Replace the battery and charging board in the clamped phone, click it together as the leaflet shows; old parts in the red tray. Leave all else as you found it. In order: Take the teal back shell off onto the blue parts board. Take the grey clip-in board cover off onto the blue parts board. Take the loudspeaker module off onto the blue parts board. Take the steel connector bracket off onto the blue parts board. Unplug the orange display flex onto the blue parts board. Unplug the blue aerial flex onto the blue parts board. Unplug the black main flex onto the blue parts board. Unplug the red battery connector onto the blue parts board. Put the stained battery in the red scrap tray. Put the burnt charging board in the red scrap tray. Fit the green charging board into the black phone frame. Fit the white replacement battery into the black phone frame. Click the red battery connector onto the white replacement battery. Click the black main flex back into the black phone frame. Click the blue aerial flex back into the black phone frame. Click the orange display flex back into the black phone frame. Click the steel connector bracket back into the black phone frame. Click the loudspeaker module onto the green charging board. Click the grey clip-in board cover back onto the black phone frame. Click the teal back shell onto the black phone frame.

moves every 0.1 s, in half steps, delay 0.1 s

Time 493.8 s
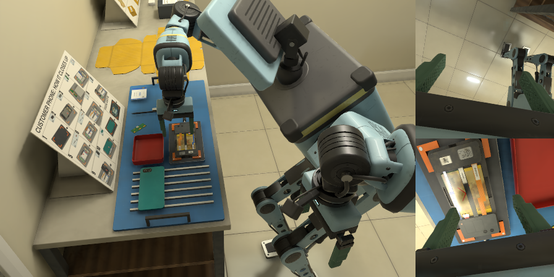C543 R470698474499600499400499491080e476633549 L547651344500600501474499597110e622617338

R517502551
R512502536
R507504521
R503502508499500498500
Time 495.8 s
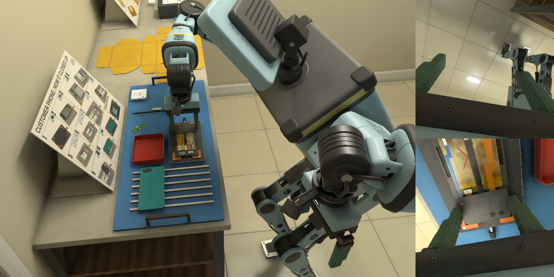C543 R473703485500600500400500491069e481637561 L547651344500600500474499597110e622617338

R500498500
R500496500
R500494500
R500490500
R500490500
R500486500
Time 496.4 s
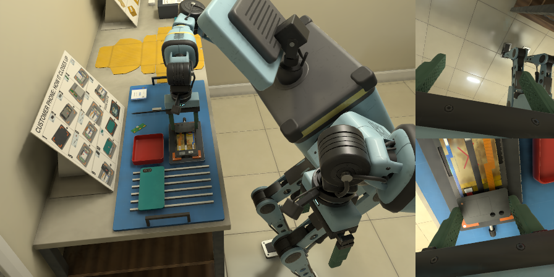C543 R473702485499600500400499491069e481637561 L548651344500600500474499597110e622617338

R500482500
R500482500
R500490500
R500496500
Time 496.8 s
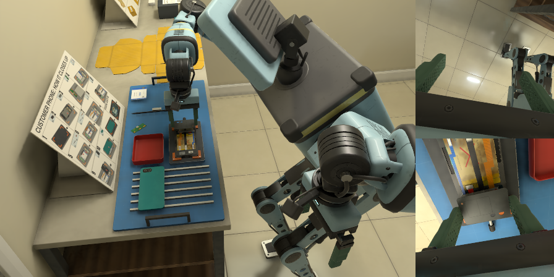C543 R473698485499600500400499491069e481636561 L547651344500600500474499597110e622617338

hold
hold
R501498485e495488485
R502498468
R505498444
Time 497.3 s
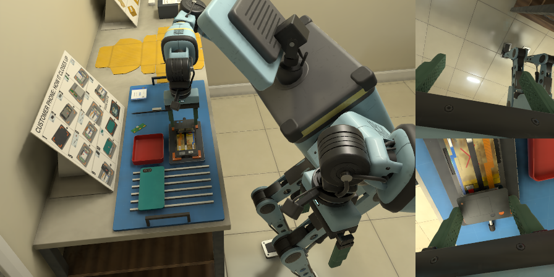C543 R473698484500600500400500491069e481635560 L547651345500600500474500597110e622617338

R507498426
R507498411e471484413
R509500405e474486403
R509502400e479490399
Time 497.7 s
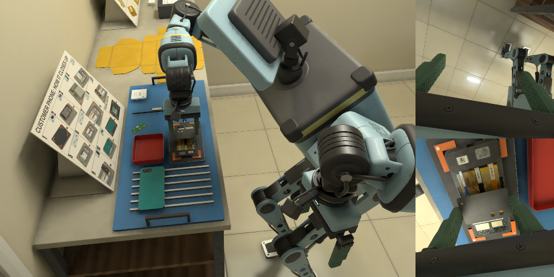C543 R475698469500600500400500491069e475631545 L547651344500600500474500597110e622617338

R510504402e485496402
R509508411e491500408
R506510422e495504422
R505514444e498508442
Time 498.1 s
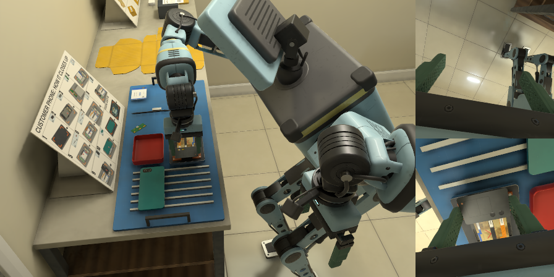C543 R477698448500600500400500491069e472630523 L547651344500600500474500597110e622616338

R503518463
R503522482
R500522494
R500518500
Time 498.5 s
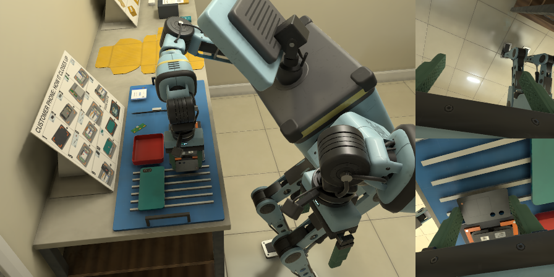C543 R478702438500600500400500491069e471632514 L547651344500600500474500597110e622617338

R500514500
R500510500
R500508500
hold
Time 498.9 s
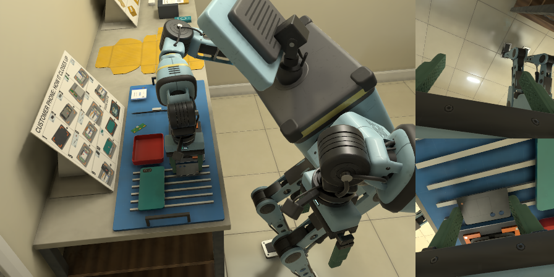C543 R478706438500600500400500491069e471634514 L547651344500600500474499597110e622617338

hold
R501502502500500500510
R501502502500500500509
R500500500
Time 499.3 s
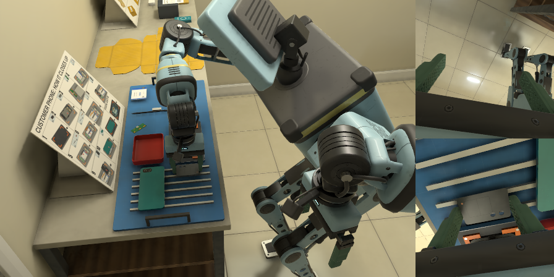C543 R478706438500600500400500491077e471634514 L547651344500600500474499597110e622617338

hold
hold
R498494501
R500486500
R500478500
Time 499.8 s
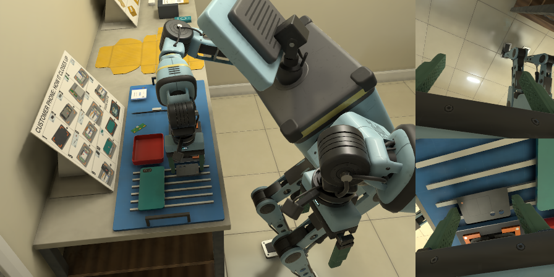C543 R478705439500600500400500491078e471634514 L547651344500600500474499597110e622617338

R499474503
R496472520
R495472542
R494480559
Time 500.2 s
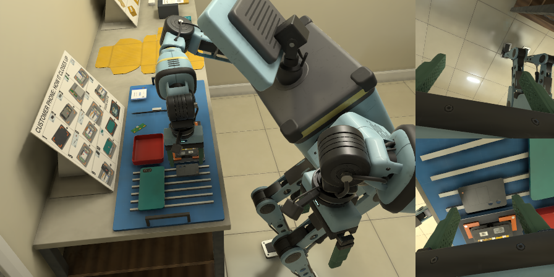C543 R477700441500600500400500491078e471632516 L547651344500600501474499597110e622617338

R496492564e506490563
R497502554
R497504535
R499504515
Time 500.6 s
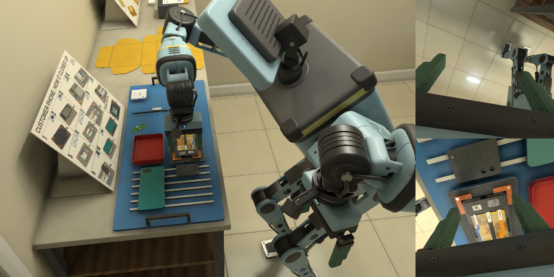C543 R476698454500600499400499491078e472630529 L548651345500600500474499597110e622617338

R499502504
hold
hold
R502510499
R502520499
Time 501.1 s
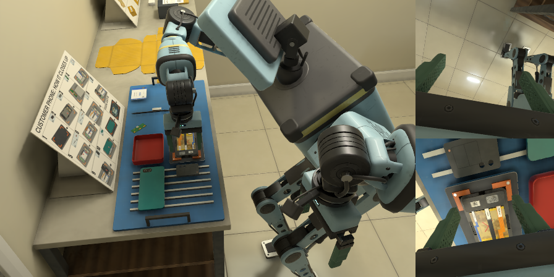C543 R476698455500600500400500491078e473630531 L547651344500600500474499597110e622617338

R502522499
R500516500
R500510500
R500506500
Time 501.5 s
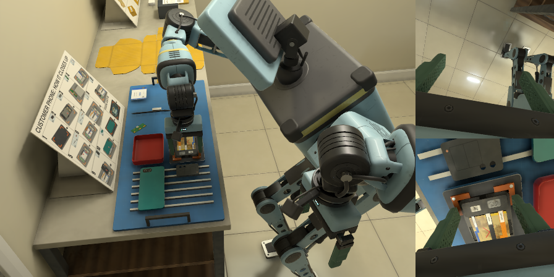C543 R476702455500600500400500491078e472632531 L547651344500600500474499597110e622617338

R500504500
hold
hold
R500500500499500498474
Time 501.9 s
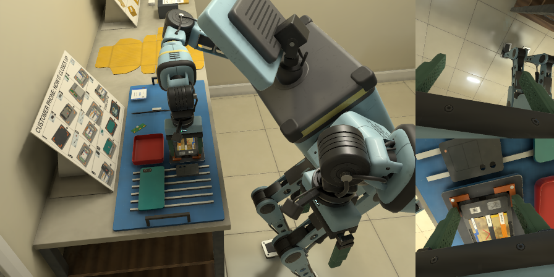C543 R476703455500600500400500491078e472633531 L547651344500600500474499597110e622617338

hold
hold
hold
hold
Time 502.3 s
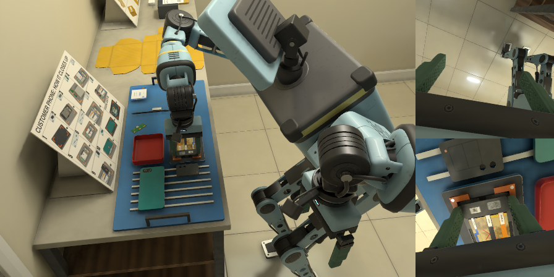C543 R476703455500600499400500491066e471633531 L547651344500600500474499597110e622617338

hold
R500498500
R500494500
R500492500
R500488500
R500486500
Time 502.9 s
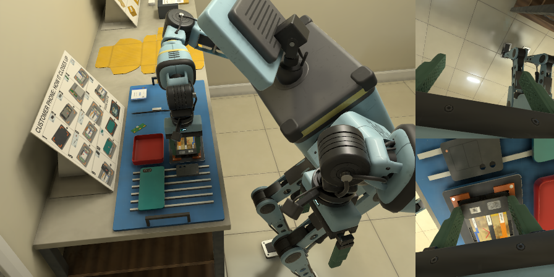C543 R476702455500600499400500491066e472633531 L547651344500600500474499597110e622617338

R500482500
R500480500
hold
R500496500
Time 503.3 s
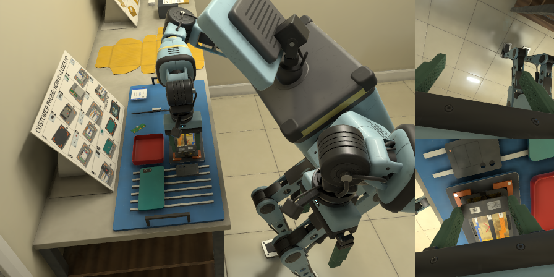C543 R476698455500600499400500491066e472631531 L547651344500600500474499597110e622617338

hold
hold
R495500510
R487498525
R478498547e509502546
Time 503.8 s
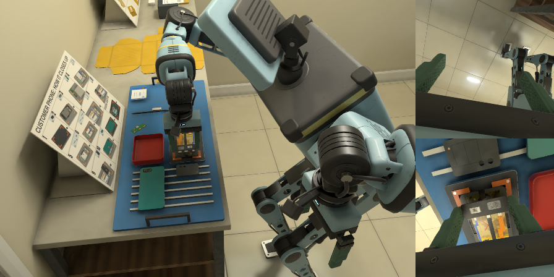C543 R475698456500600499400500491066e472631532 L547651344500600501474499597110e622617338

R469498565e514504561
R464498575e518508574
R460498583
R459500585
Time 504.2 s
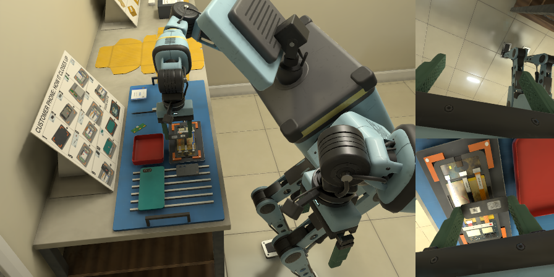C543 R468698471501600499400500491066e475632545 L547651344500600501474499597110e622617338

R459502585
R461504585e530518566
R461506585503500501500e532512559
R464508575
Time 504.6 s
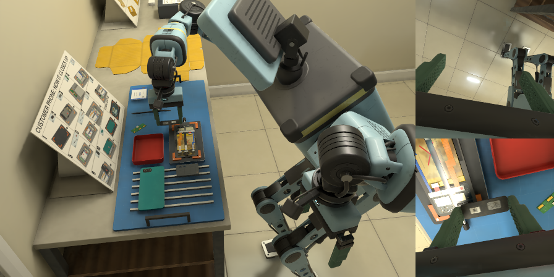C543 R459698489500600499400500491066e481637562 L547651344500600501474499597110e622617338

R469510565
R476514550
R485516532
R492524515
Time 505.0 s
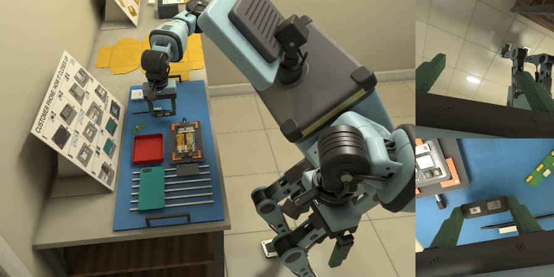C543 R453701502500600500400500491066e487641571 L547651344500600500474499597110e622617338

R497528503
R500526500
R500520500
R500514500
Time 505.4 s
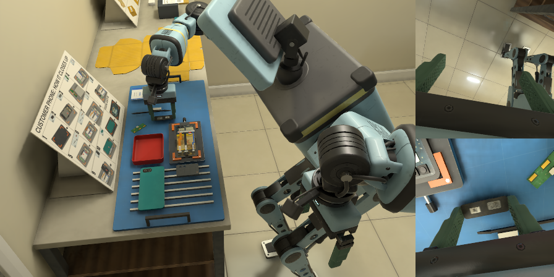C543 R453706503500600500400500491066e487643572 L547651344500600500474499597110e622617338

R500510500
hold
R500504500
hold
hold
R500500500
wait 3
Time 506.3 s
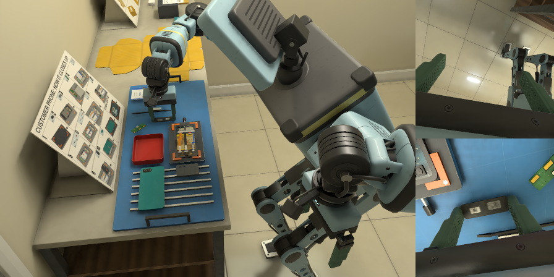C543 R453708503500600500400500491066e487644572 L547651344500600500474499597110e622617338

R500500500500500500510
R500500500500500500509
hold
hold
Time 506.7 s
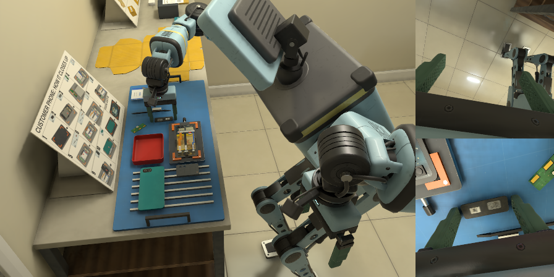C543 R453708503500600500400500491075e487644572 L547651344500600500474499597110e622617338

R500498500
R500490500
R500480500
R500470500
R504466494500500500491
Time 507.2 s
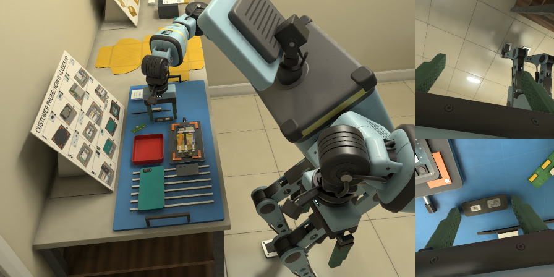C543 R453706503500600500400500491075e487643572 L547651344500600500474499597110e622617338

R515470482
R529478467
R545484451
R556490441e483476468
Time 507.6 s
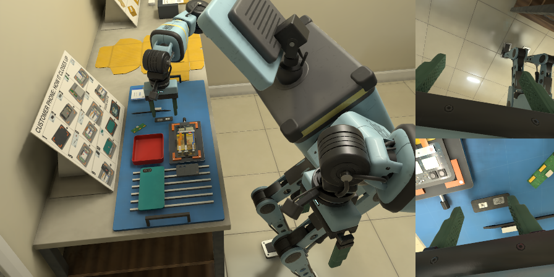C543 R456699500500600500400500491066e486641571 L547651344500600500474500597110e622617338

R562494439e481474462
R557498443e481478462
R547502451
R536504461
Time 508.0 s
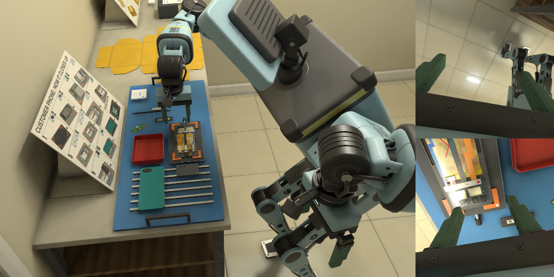C543 R469698487500600500400500491066e482636563 L548651344500600500474500597110e622616338

R525504475
R516502484
hold
hold
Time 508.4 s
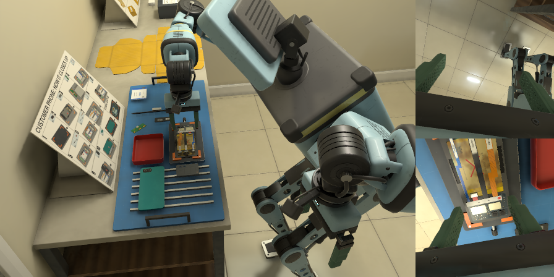C543 R475698481500600500400500491066e480634557 L547651344500600500474500597110e622617338

hold
R500512500
R501522502
R501522502
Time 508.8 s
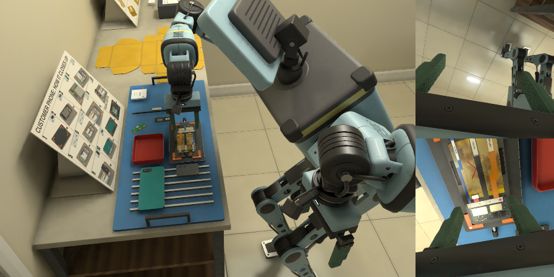C543 R475699480500600500400500491066e479635557 L547651344500600500474499597110e622617338

R500516500
R500510500
R500506500
R500504500
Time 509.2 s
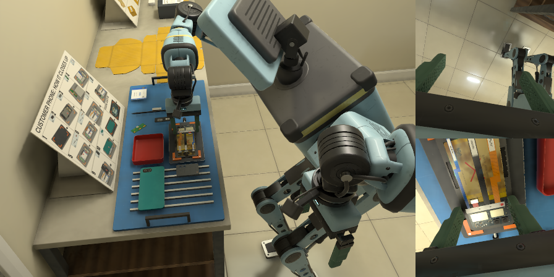C543 R475703481500600500400500491066e479637557 L547651344500600500474499597110e622617338

hold
hold
R500500500500500500479
hold
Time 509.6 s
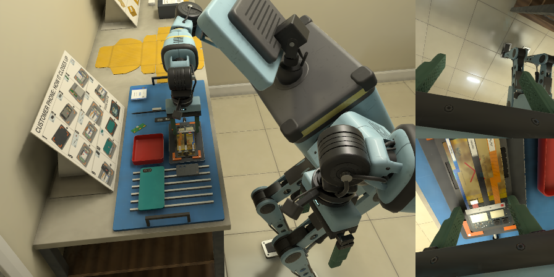C543 R475704481500600500400500491066e479637557 L547651344500600500474499597110e622617338

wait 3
R500498500
hold
R500494500
R500492500
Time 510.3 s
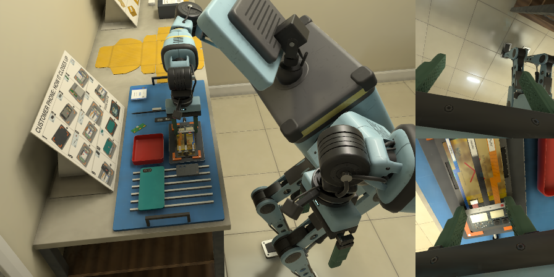C543 R475704481500600500400500491057e479637557 L547651344500600500474499597110e622617338

R500488500
R500486500
R500482500
R500482500
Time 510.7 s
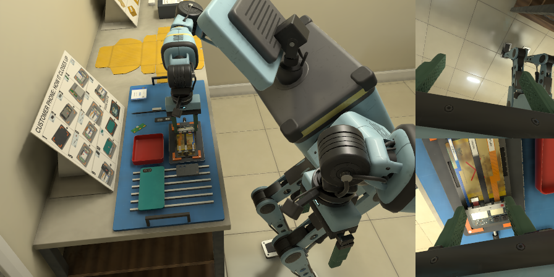C543 R475701481500600500400500491057e479636557 L547651344500600500474499597110e622617338

R500488500
hold
hold
hold
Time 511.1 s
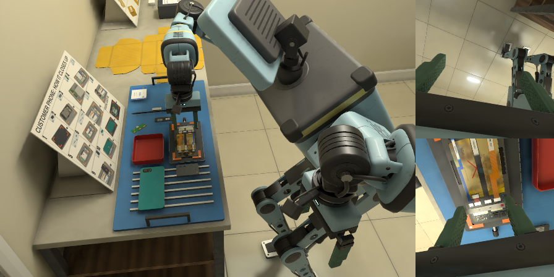C543 R475699481500600500400500491057e479635557 L547651344500600500474499597110e622617338

R499498517
R499494536e520500535
R501494561e535506560
R502498582
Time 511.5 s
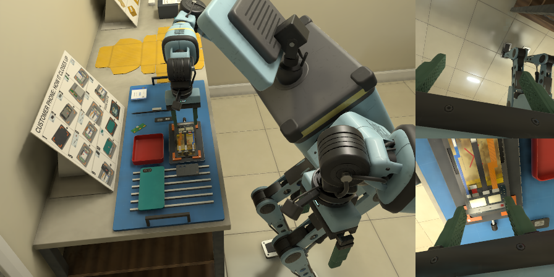C543 R475698486500600500400500491057e481635561 L547651344500600501474499597110e622617338

R502504590e551544584
R501510586e553548577
R500518565
R501522542
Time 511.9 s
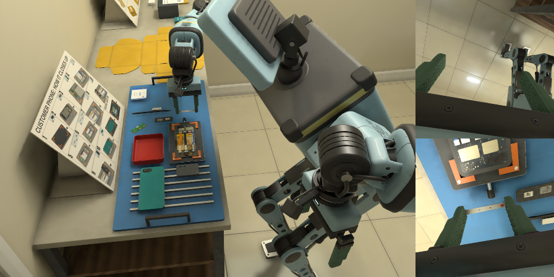C543 R475699505500600500400500491057e492643578 L547651345500600501474499597110e622617338

R500528519
R499532504
R500528500
R500520500
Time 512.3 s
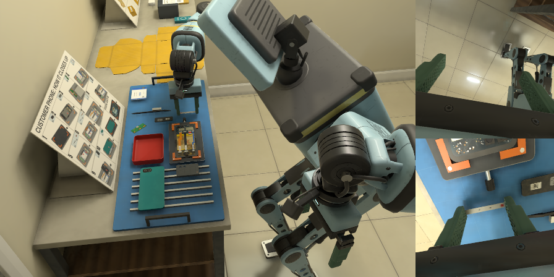C543 R475705508500600500400500491057e496647582 L547651344500600500474499597110e622617338

R500514500
R500510500
hold
R500502500
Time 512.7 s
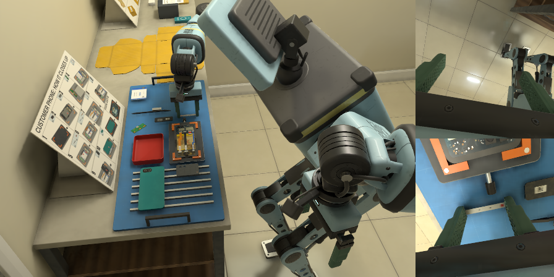C543 R475708508500600500400500491057e496649582 L547651344500600500474499597110e622617338

hold
hold
R500502500500500500510
R500502500500500500508
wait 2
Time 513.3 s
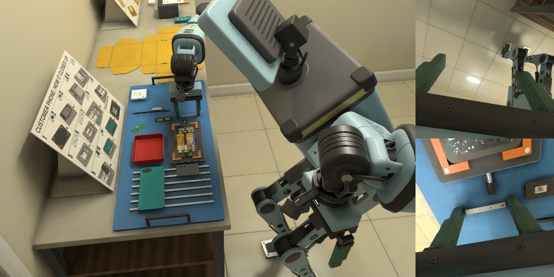C543 R475708508500600500400500491065e496649583 L548651344500600500474499597110e622617338

R500498500
R500488500
R500476500
R500466500
R498466494500494500540
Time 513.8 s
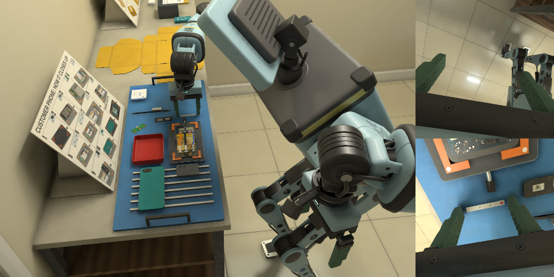C543 R475705508500600500400500491065e496648583 L547651344500600500474499597110e622617338

R497474484499480498540
R496482470499462498537e476480472
R494488456500446500500e467478463
R492490444500436500500e458480451
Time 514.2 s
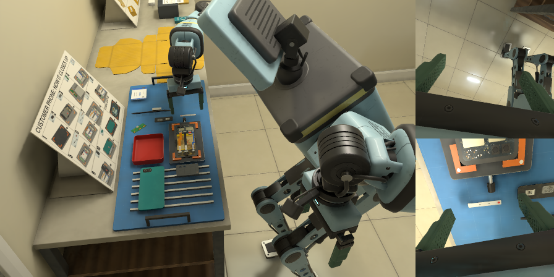C543 R474699505501600500403501476102e493645580 L547651344500600500474500597110e622616338

R494494437500434500500e456482443
R493496435500434500500e457484440
R491498434500434500500e458490438
R491498434500434500500e462490435
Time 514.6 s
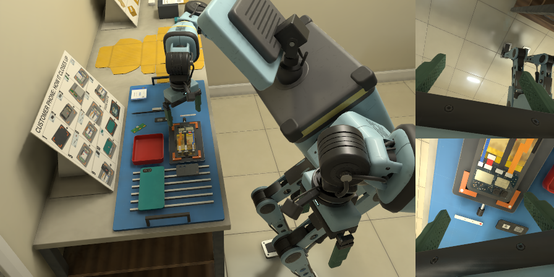C543 R473698492500600501426501433110e484641568 L547651344500600500474500597110e622616338

R491500435500434500500
R493500441500436500500
R494502449500436500500
R494502456500440500500
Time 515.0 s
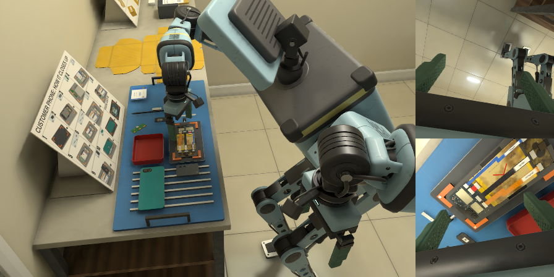C543 R471698478500600501467501405110e476640554 L547651344500600500474500597110e622616338

R496502463500452500500
R498502473500466500500e492496475
R498504482500478500500
R499502490500488500500
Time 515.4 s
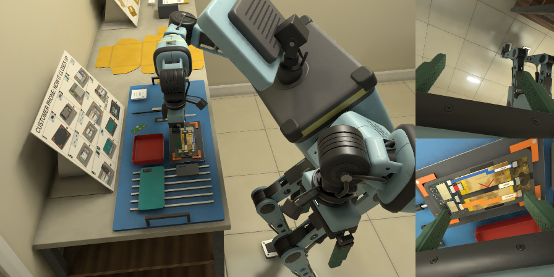C543 R470698470500600502504502400110e473640546 L547651344500600500474500597110e622617338

hold
hold
R500512500
R499524498497500499500
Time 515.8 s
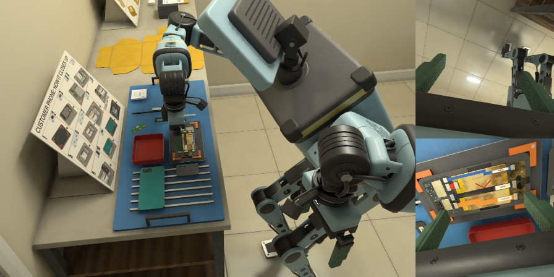C543 R470698468500600502509502400110e473640545 L547651344500600500474499597110e622617338

R500524500
R501518502
R500512500
R500508500
